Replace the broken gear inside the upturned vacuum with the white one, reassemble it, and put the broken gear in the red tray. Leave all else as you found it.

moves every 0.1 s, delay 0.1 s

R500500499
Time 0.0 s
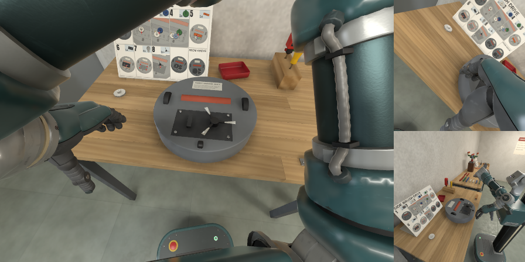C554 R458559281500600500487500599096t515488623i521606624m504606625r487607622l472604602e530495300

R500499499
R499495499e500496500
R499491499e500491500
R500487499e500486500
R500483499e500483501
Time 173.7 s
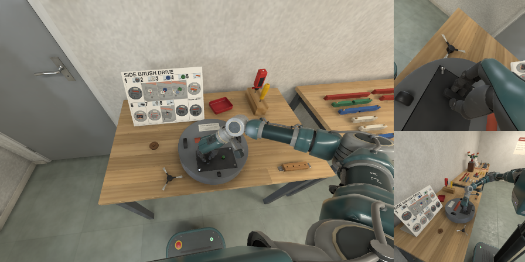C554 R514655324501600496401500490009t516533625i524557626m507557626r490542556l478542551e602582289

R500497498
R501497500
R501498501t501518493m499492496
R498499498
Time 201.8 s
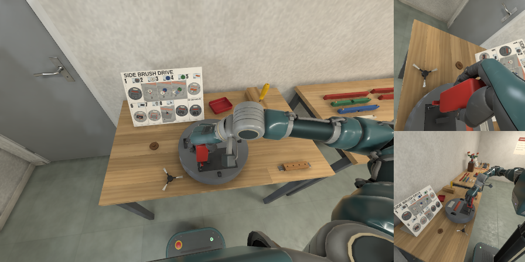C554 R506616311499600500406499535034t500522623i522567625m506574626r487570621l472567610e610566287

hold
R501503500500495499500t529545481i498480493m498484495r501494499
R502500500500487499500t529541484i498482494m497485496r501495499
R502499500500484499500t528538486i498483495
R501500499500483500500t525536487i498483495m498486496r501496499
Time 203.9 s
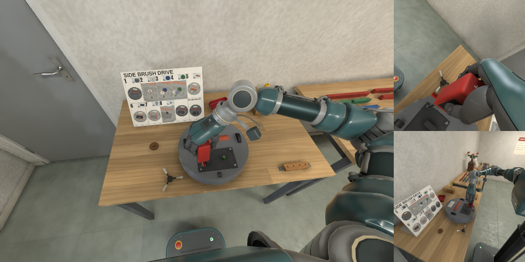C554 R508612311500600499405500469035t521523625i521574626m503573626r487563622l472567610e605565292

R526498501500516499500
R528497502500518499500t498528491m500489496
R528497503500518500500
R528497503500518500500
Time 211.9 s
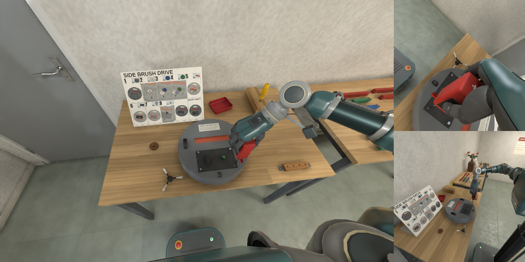C554 R544616315500600499405500469034t526522624i520573626m503570625r488563621l472565610e620559268

Rt498527492i500480495r500497499
Rt496528492m501495499
hold
R499493498500500500500t496530491i501479494m501494498
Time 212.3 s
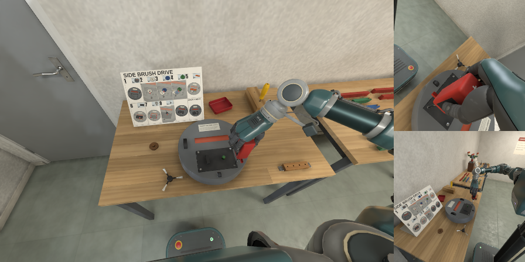C554 R544616315501600499406500466034t525522625i519573626m502570625r487563621l472565610e620560268

R498489499t495530490m501493497
R498492502500503500500
R498496506500508500500t494530490
R499497509500513500500
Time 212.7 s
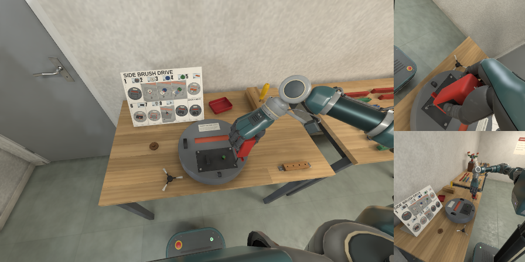C554 R544613316500600499405500469035t522521625i520572626m503570625r487564621l472565610e620559269

R498496512500516500500
R497495513501518501500t496531490r501496499
R497496514501519501500
R498496513500519501500t496531491
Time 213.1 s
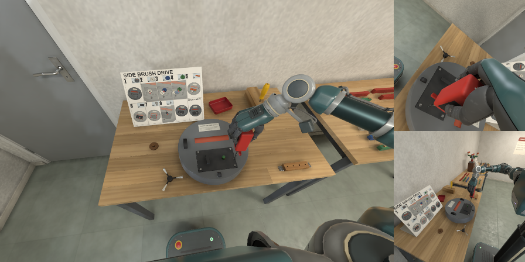C554 R543612322499600499400499493036t519521625i520572626m503571625r487565622l472565610e621558267

R498496514500518501500
R498496514501518500500t496531490i500480495
R497496513501518500500
R497497514500517501500
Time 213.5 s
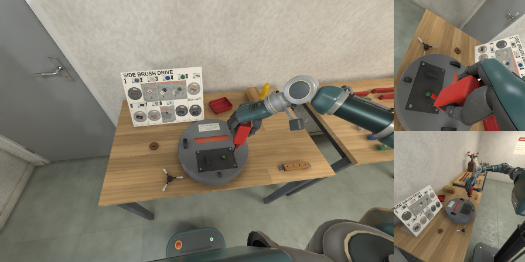C554 R543611328499600499402499521036t517520625i520571625m503571625r487566622l472565610e621558266

R497499514500514501500
R498502512501509500500
R498503509
R498502504
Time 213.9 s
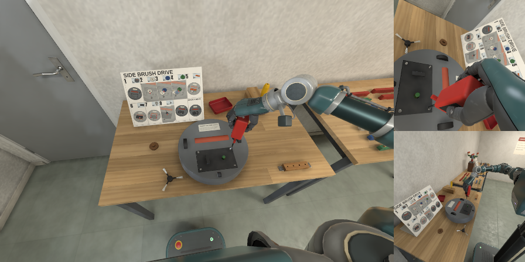C554 R542611334498600500407498537036t516520625i520570626m503571625r487566622l472565610e621558267

R498500501500500500500
hold
R499498498
hold
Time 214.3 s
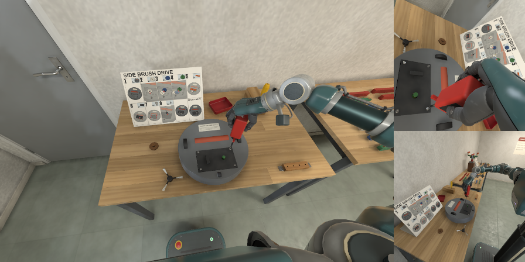C554 R542612335498600500407498538036t515520625i520570626m503571625r487566622l472565610e620559268

hold
R499500500t498532490i500482495m501492498r501494498
R500501500
R500502500
R500502500
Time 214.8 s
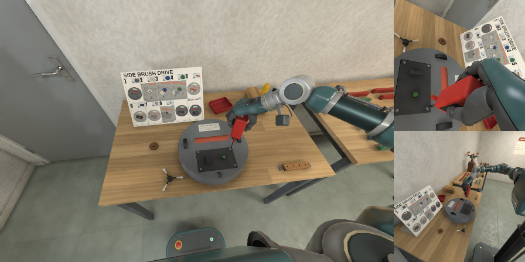C554 R542613336498600500407498538036t515520625i521570626m503571626r487567622l472565610e620559268

R500503500e500496501
R499503499e500498500
R499502499e500499500
R499503498
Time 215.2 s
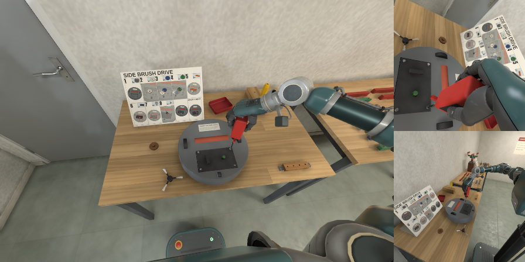C554 R542614336498600500407498538036t514520625i521570626m504572626r487567622l472565610e620559268

hold
hold
R499501498t501538487i499480494m500489497r501492498
R499503498t504549478i499473490m501485495r501491497
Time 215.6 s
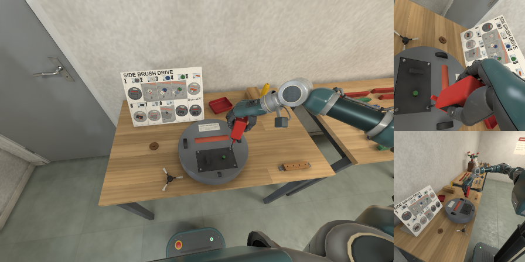C554 R542615336498600500407498538036t514520625i521570626m503572626r487567622l472565610e620559269

R499505498t505551477i499472490
R499506499t505551476r502490497
Rr502491497
R500506498
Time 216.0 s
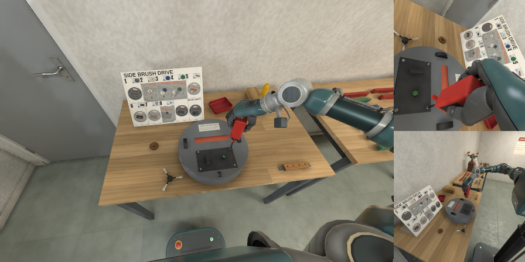C554 R542615337498600501407498538035t515521625i519571625m504571626r487567622l472565610e620559269

R500507498
hold
hold
hold
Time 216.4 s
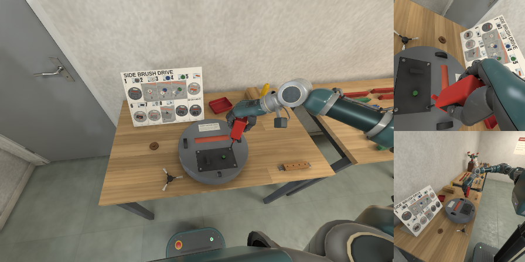C554 R542615337498600501407498538035t515521625i519571625m504571626r487567622l472565610e620559269

hold
hold
hold
hold
